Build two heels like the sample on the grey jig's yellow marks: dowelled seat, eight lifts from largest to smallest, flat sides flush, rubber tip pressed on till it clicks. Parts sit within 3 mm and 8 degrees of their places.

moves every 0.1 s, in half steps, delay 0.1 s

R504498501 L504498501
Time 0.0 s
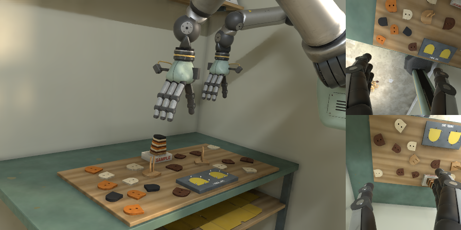C511 R553535583500600500444500417126t500425645i523574647m500574647r477574647e625444598 L510538477500600499555500583126t500576645i523426647m500426647r477426647e540441413

R504492501 L504492501
R502480500e496484497 L502478500e499482506
R502464498e496468499 L502462500e499466506
R504452499e496460497 L504452499e499456504
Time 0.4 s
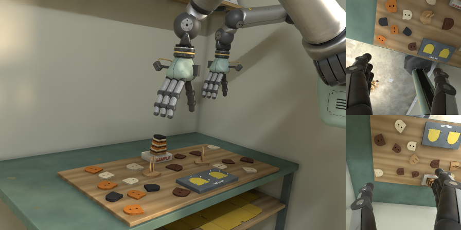C511 R553531584500600500444500417126t500425645i523574647m500574647r477574647e625443598 L510535478500600500555500583126t500576645i523426647m500426647r477426647e540439413

R504454501e496460497 L504454499e499458504
R504458501e496462499 L504458501e497460506
R504470501e494468501 L502470500e493464507
R502486500e494482501 L502484500e493480507
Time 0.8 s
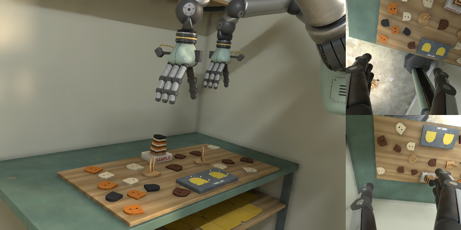C511 R553522583500600500444500417126t500425645i523574647m500574647r477574647e625433597 L510525478500600500555500583126t500576645i523426647m500426647r477426647e540430413

hold
hold
hold
hold
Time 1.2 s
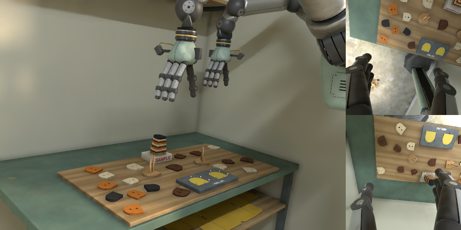C511 R553521584500600500444500417126t500425645i523574647m500574647r477574647e625431598 L510525478500600499555500583126t500576645i523426647m500426647r477426647e540427413

hold
B502506497
B506517492
B511529487
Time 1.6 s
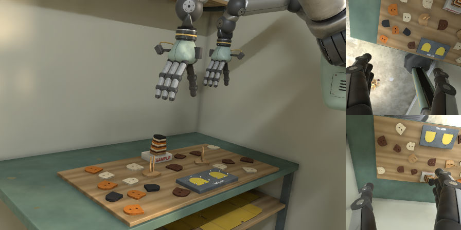C511 R553521584500600500444500417126t500425645i523574647m500574647r477574647e624431597 L510524478500600499556501583126t500576645i523426647m500426647r477426647e539427413

B515539482
B518547478
B520554476
B521557474
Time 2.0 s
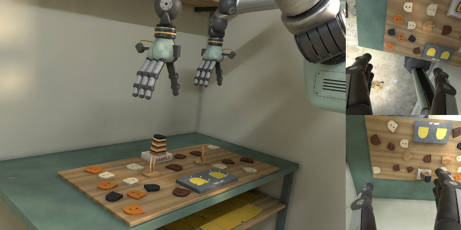C511 R542521578500600500439500421126t500425645i523574647m500574647r477574647e616431588 L493525475500600499560500580126t500576645i523426647m500426647r477426647e521427409

B522558473
B522557473
B520553475
B518547478
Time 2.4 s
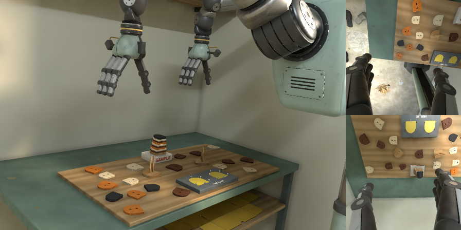C511 R528521571500600500433500426126t500425645i523574647m500574647r477574647e603431576 L470525472500600500567500574126t500576645i523426647m500426647r477426647e493427405

B515539482
B510529487
B506519492
hold
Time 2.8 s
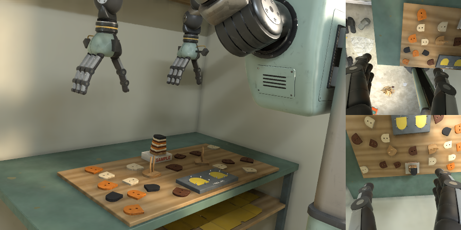C511 R518521567500600500429500429126t500425645i523574647m500574647r477574647e593431568 L456525471501600499570500571126t500576645i523426647m500426647r477426647e474427403

hold
hold
hold
hold
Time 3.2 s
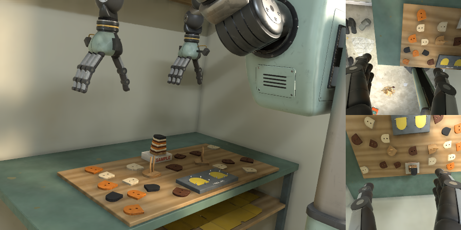C511 R520521567500600500429500429126t500425645i523574647m500574647r477574647e593431567 L457524472500600499571501571126t500576645i523426647m500426647r477426647e472427403

hold
hold
hold
hold
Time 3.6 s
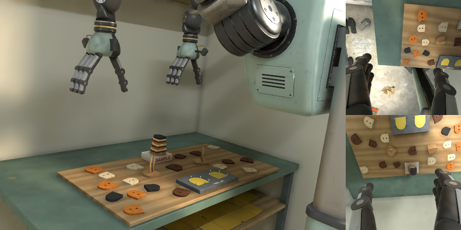C511 R518521567500600500429500429126t500425645i523574647m500574647r477574647e592431567 L455525471500600499570500571126t500576645i523426647m500426647r477426647e472427402

hold
hold
L500498498
L499498494500496500500
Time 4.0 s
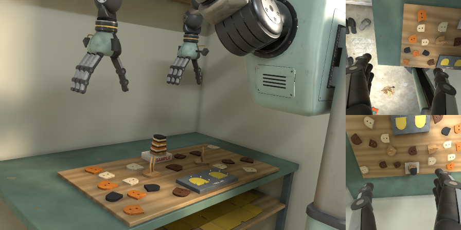C511 R519521567500600500429500429126t500425645i523574647m500574647r477574647e592431567 L456524471500600499571500571126t500576645i523426647m500426647r477426647e472427402

L498496487500494500500
L495494483500492500500
L494492479502488500500e506496487
L491492474502484500500e509494483
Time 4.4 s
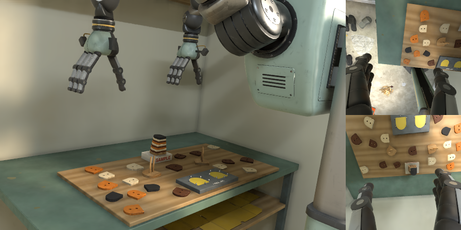C511 R518521567500600500429500429126t500425645i523574647m500574647r477574647e592431567 L454524469500600500567500575126t500576645i523426647m500426647r477426647e472428400

L489492470502482498500e508500479
L490494466502480498500e509502475
L489494461502478498500e511500472
L490494457503476496500e512502468
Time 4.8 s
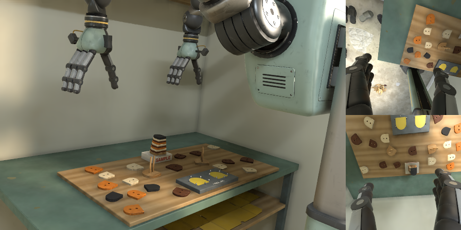C511 R518521567500600500429500429126t500425645i523574647m500574647r477574647e592431567 L452523462502600502555498583126t500576645i523426647m500426647r477426647e475427394

L494494456503474496500e512506466
L496496455503472494500e513508462
L498500453503470492500e513512460
L500504453506468491500e514516456
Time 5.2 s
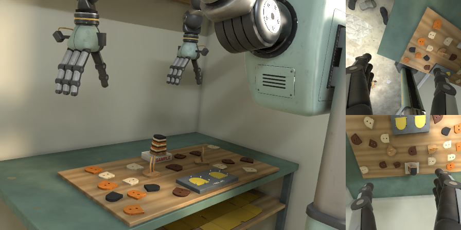C511 R518521567500600500429500429126t500425645i523574647m500574647r477574647e592431567 L450522452505600505537493593126t500576645i523426647m500426647r477426647e478429384

L504506454506468491500e515520454
L508510459506468489500e512526455
L513516464506468487500e510532457
L516520468509468485500e510538457
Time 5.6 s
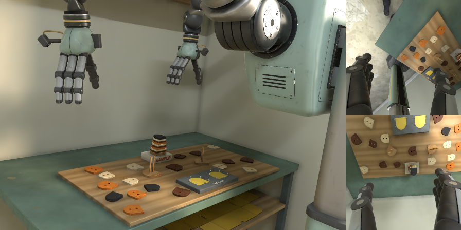C511 R518521567500600500429500429126t500425645i523574647m500574647r477574647e592431567 L450525443511599513512486598126t500576645i523426647m500426647r477426647e481434373

L518524477509470483500
L521528486509472483500
L523534494509472483500e498560465
L525538507511474482500e493570470
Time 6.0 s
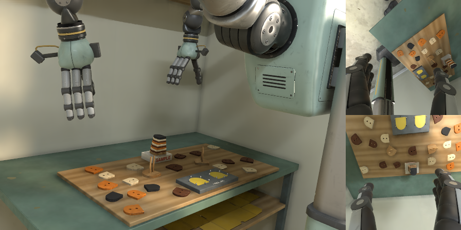C511 R518521567500600500429500429126t500425645i523574647m500574647r477574647e592431567 L454531439520595523487479597126t500576645i523426647m500426647r477426647e484444363

L527542519511478482500e485578481
L529542530509482483500e479582492
L533542541509486483500e478578500
L535540551507490483500e470578509
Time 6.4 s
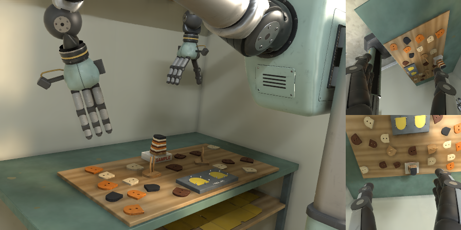C511 R518521567500600500429500429126t500425645i523574647m500574647r477574647e592431567 L460541444528590534469475592126t500576645i523426647m500426647r477426647e482460357

L538536560505492485500e465578522
L541532564504496487500e464570530
L545528565502498488500e465566538
L547522568500500490500e461558546
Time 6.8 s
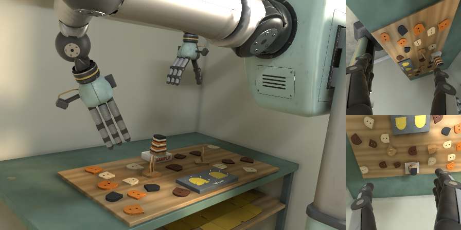C511 R518521567500600500429500429126t500425645i523574647m500574647r477574647e592431567 L468549458537585539462476589126t500576645i523426647m500426647r477426647e475476361

L549518568498504491500e459542556
L547512568497506493500e458528563
L549510568494508497500e458526572
L546508561494508501500e463516570
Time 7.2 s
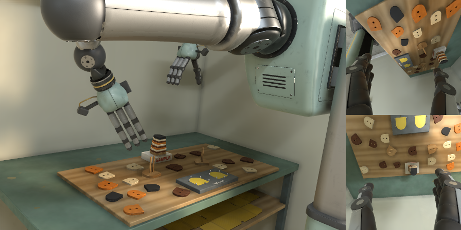C511 R518521567500600500429500429126t500425645i523574647m500574647r477574647e592431567 L478553472543583536463480591126t500576645i523426647m500426647r477426647e467485372

L540506550491508502500e467502569
L537504543491508504500e466492573
L532504538488508508500e472486572
L526502533488508512500e474476575
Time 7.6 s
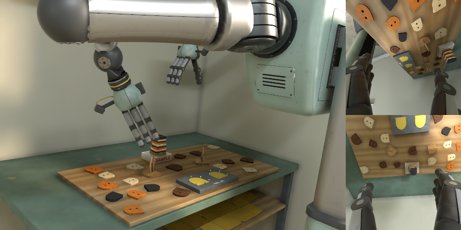C511 R518521567500600500429500429126t500425645i523574647m500574647r477574647e592431567 L486555483542586527469486594126t500576645i523426647m500426647r477426647e459486387

L519500528489506514500e477470569
L514500521489506514500e483464562
L507500516489504516500e487464559
L500498510489504518500e493464558
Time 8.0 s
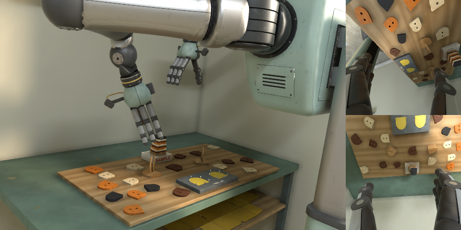C511 R519521567500600500429500429126t500425645i523574647m500574647r477574647e592431567 L489556489534593517476491597126t500576645i523426647m500426647r477426647e455480402

L497498508489504518500e496458556
L493498505489502518500e497454548
L489494504490500519500e500456543
L486494501493500517500e505462540
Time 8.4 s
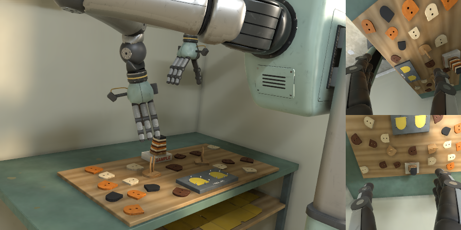C511 R518521567500600500429500429126t500425645i523574647m500574647r477574647e592431567 L486555490521597508478496598126t500576645i523426647m500426647r477426647e454471413

L484494499493500517500e504466533
L484492497493500517500e506468534
L486492497493500515500e505468527
L486494497496500511500e508472524
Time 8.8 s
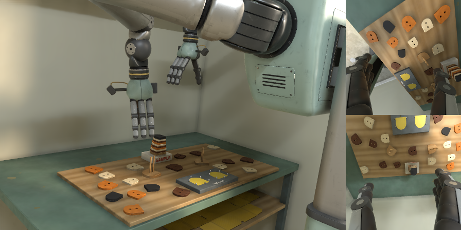C511 R519521567500600500429500429126t500425645i523574647m500574647r477574647e592431567 L482554490508600503479499598126t500576645i523426647m500426647r477426647e455463420

L488494498496498509500e507478520
L490492498496498509500e505482517
L492494499e504486511
L496496497499500504500
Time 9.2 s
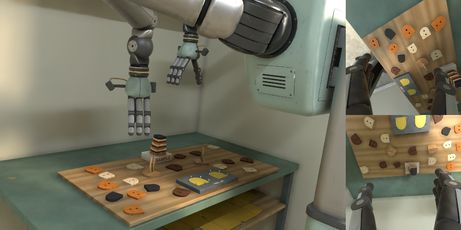C511 R519521567500600500429500429126t500425645i523574647m500574647r477574647e592431567 L479553490501600500478500597126t500576645i523426647m500426647r477426647e456457423

hold
hold
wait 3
L504498499
hold
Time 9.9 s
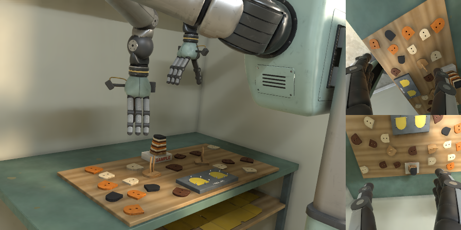C511 R519521567500600500429500429126t500425645i523574647m500574647r477574647e592431567 L478553489500600500478500597126t500576645i523426647m500426647r477426647e456456424

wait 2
Li500497499r500497499
Li500489495r500489495
Li500483491r500483491
Li500485492r500485492
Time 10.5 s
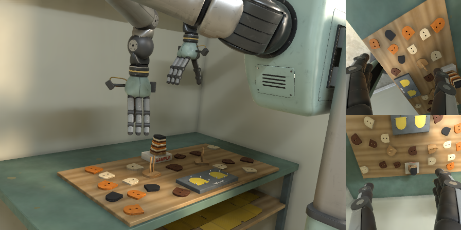C511 R519521567500600500429500429126t500425645i523574647m500574647r477574647e592431567 L479553489500600500478500597126t500576645i523420644m500426647r477420644e456456424

Li500484489r500484489
Li500487490r500487490
Li500490492r500490492
hold
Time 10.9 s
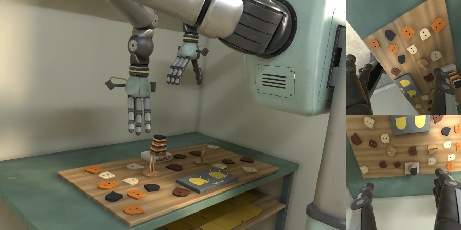C511 R519521567500600500429500429126t500425645i523574647m500574647r477574647e592431567 L479553489500600500478500597126t500576645i523401632m500426647r477401632e456456424

hold
Ri500503499r500503499
Ri500512495r500512495
Ri500518491r500518491
Ri500518490r500518490
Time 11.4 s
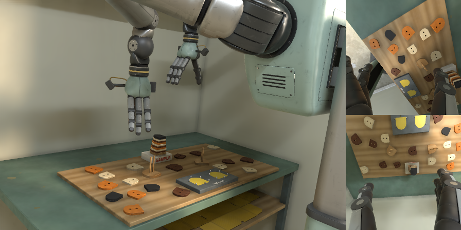C511 R519521567500600500429500429126t500425645i523581644m500574647r477581644e592431567 L479553489500600500478500597126t500576645i523397629m500426647r477397629e456456424

Ri500518487r500518487
hold
hold
hold
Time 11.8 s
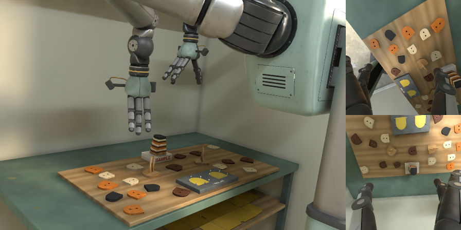C511 R519521567500600500429500429126t500424645i523599633m500574647r477599633e592431567 L479553489500600500478500597126t500576645i523397629m500426647r477397629e456456424

R508498499500502500500t500501500 L504498503500496500500t500499500m500501500
R514498503500504500500t500504500m500496500 L505498505500490500500t500496500m500504500
R523498506500508500500t500507500i500503497m500493500r500503497 L507498507500482500500t500493500m500508500
R533500510500512500500t500510500m500490500 L510498512500474500500t500490500m500510500
